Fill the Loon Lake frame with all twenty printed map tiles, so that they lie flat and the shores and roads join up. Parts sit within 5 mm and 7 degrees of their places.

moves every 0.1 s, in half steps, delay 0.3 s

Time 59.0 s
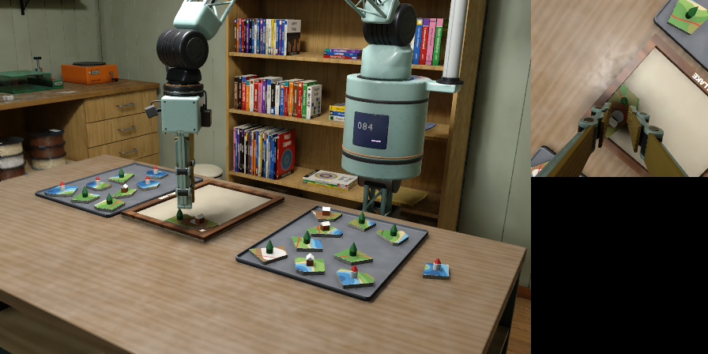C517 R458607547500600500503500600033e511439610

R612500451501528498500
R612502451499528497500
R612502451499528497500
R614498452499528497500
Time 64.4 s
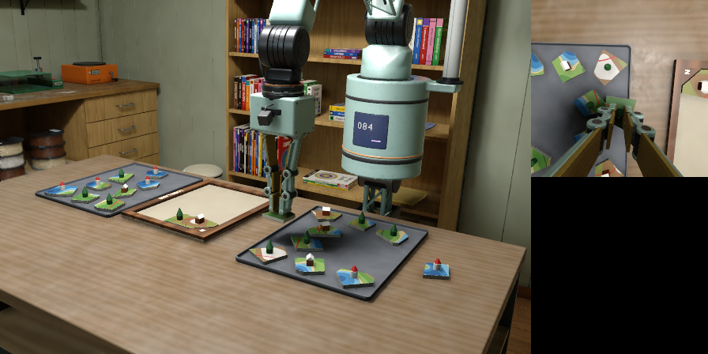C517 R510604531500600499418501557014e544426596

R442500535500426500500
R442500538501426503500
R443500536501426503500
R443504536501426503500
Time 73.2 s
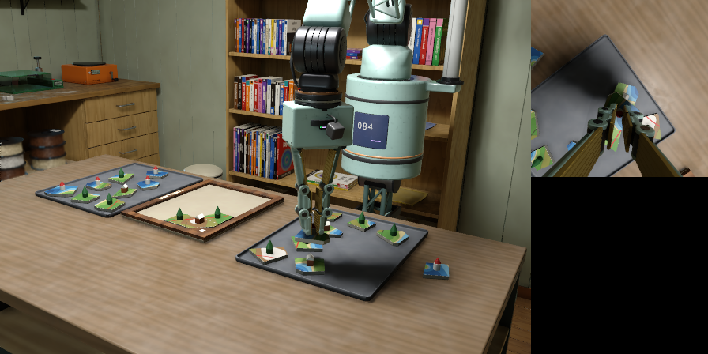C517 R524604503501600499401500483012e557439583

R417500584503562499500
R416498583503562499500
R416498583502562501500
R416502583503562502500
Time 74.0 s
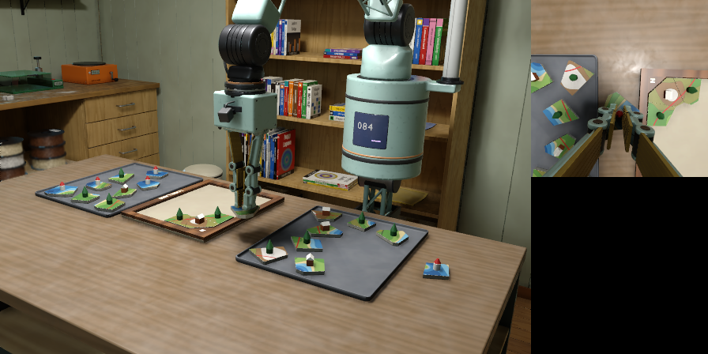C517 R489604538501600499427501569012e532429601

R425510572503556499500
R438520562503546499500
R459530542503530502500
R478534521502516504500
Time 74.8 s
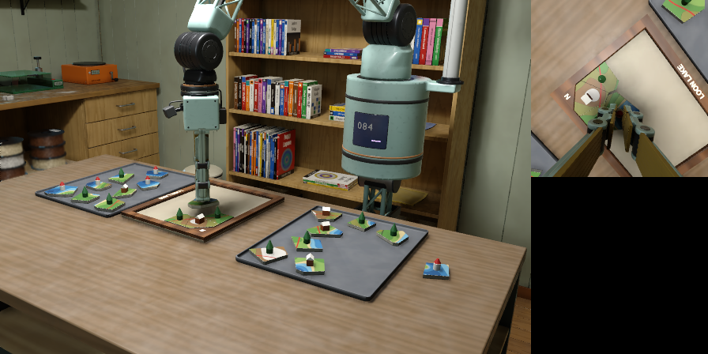C517 R464610563501600500484500599012e511430616

hold
hold
R498504499
R498506499
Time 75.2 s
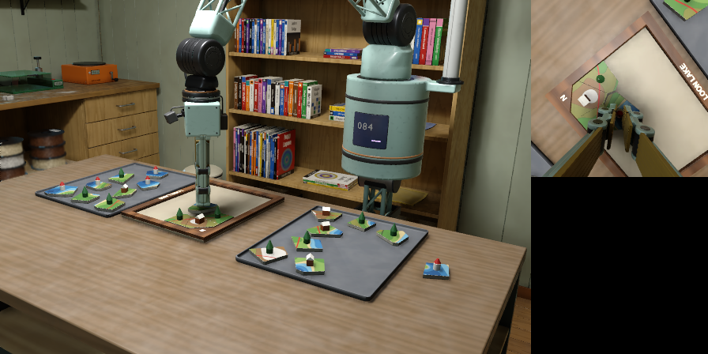C517 R464612563500600500483500599012e511432614

R499510497
R501512498
R501514498
R499514497
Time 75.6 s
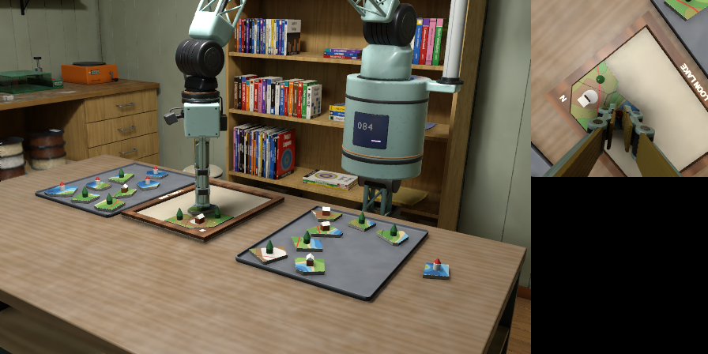C517 R464613563500600500483500599012e511433614

hold
hold
hold
hold
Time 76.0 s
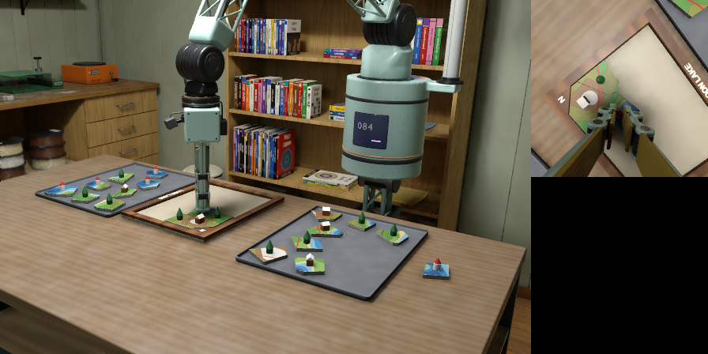C517 R464616562500600500483500599012e510435613

R500500500500500500514
hold
hold
hold
hold
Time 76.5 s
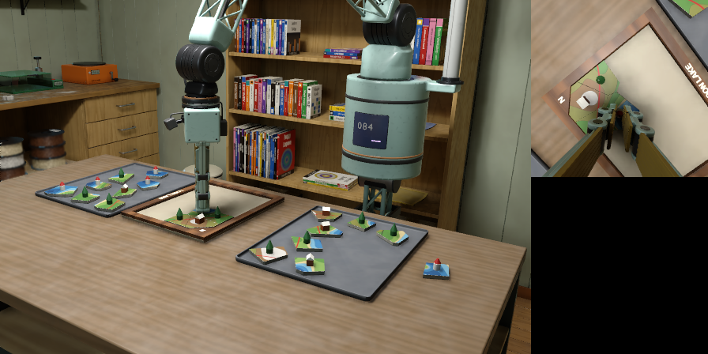C517 R464616562500600500483500599012e510435613

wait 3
R500488500
R500474500500500500509
R501462498
R503460495
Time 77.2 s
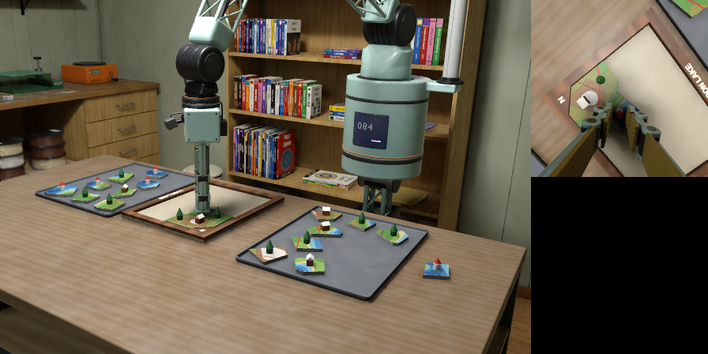C517 R464616562500600500483500599027e510435613

R516470484500502500500
R530484467501504498500
R550496445501506498500
R566498426500508500500
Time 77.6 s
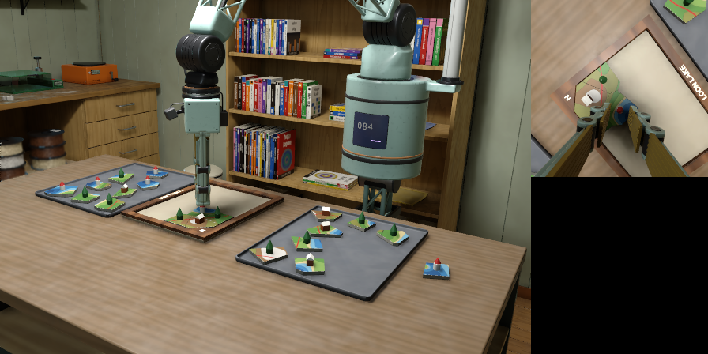C517 R464609562500600500483500599036e512430615

R576498414500510500500
R580500409500510500500
R580504412500508500500
R580500412498508499500
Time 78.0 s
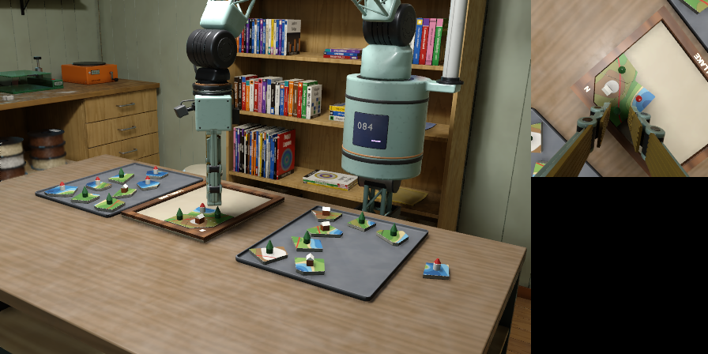C517 R474607552500600500487500599036e519430609

R580500412498508499500
R580500412498510499500
R582500411496510499500
R579502411496508499500
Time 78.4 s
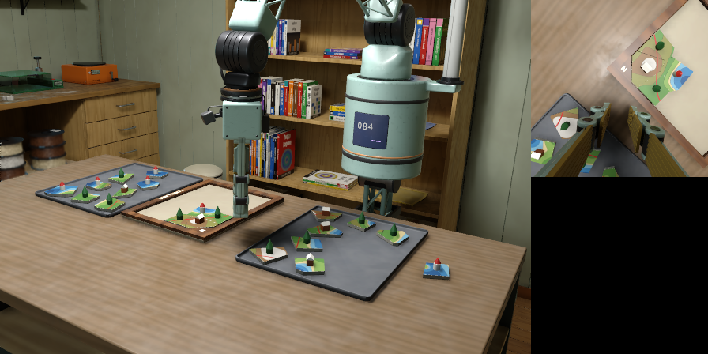C517 R491607533500600501494499600036e532434598

R580502412497508498500
R579504414498508499500
R571508423498508499500
R558508433496508499500
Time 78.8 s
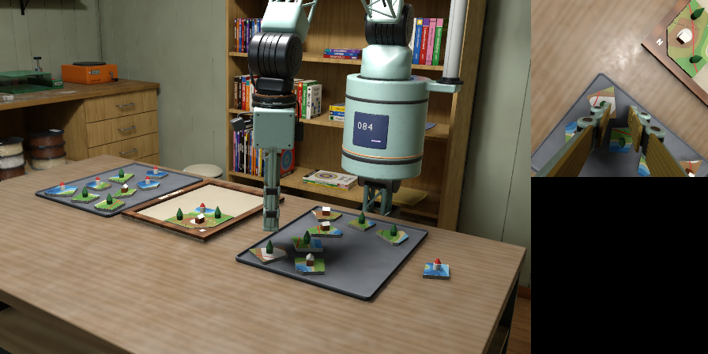C517 R508607514499600501501499600036e544439588

R538508456
R520506478
hold
R500500500
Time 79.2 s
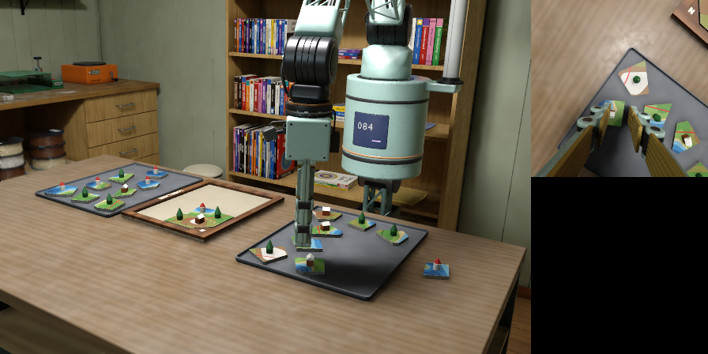C517 R523608497499600502508498600036e555446580

hold
hold
R498508499
R498516499
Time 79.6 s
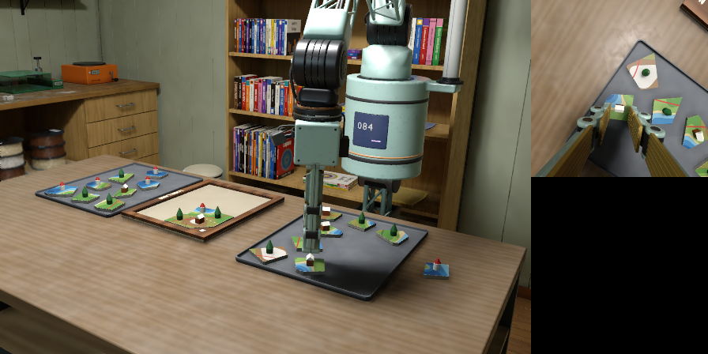C517 R525609494500600500508500600036e556448579

R500530500
R500540500
R500536500
R500522500
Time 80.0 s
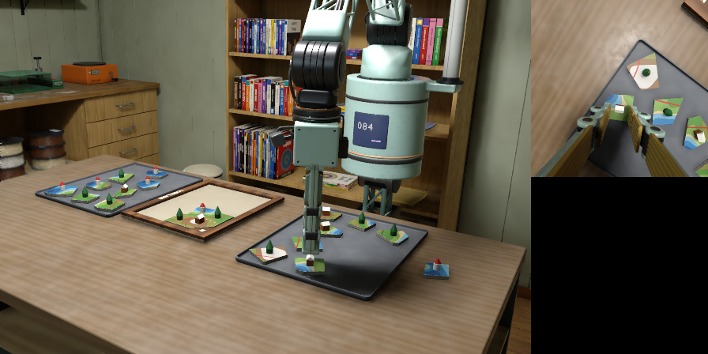C517 R525610494500600500508500600036e556448578

R500506500
hold
hold
R502500501500502500464
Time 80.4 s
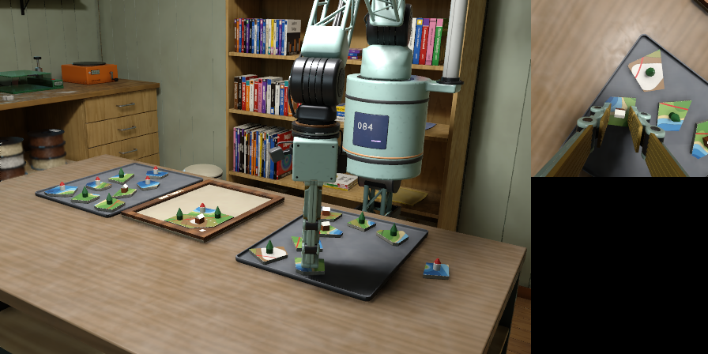C517 R525617494500600500508500600036e555453577

hold
R500500500500500500500
hold
hold
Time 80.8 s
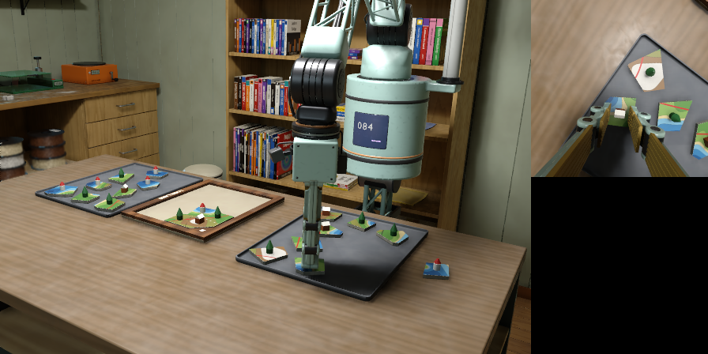C517 R525617494500600500508500600036e555453577

hold
hold
hold
hold
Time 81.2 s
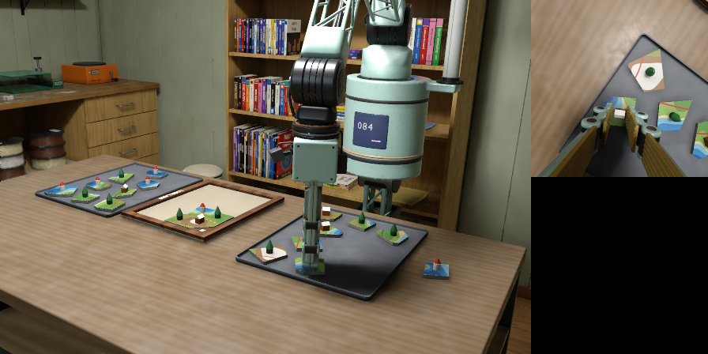C517 R525617494500600500508500600020e555453577

hold
R499486502
R495472504500496500500
R482452512500486500500
R466446525501472498500
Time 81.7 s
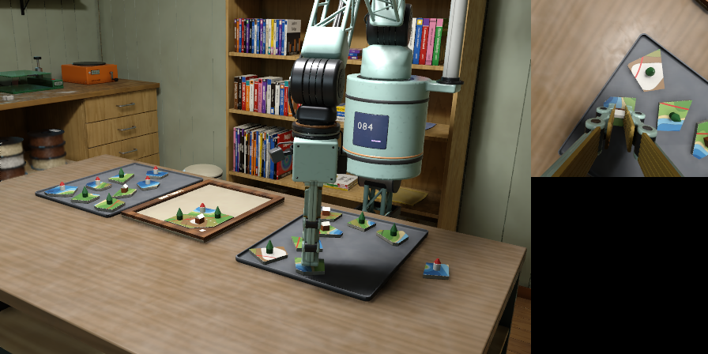C517 R525617494500600500508500600017e555453577

R440450544503454499500
R421464557503440499500
R411480565501432498500
R411492565501432498500
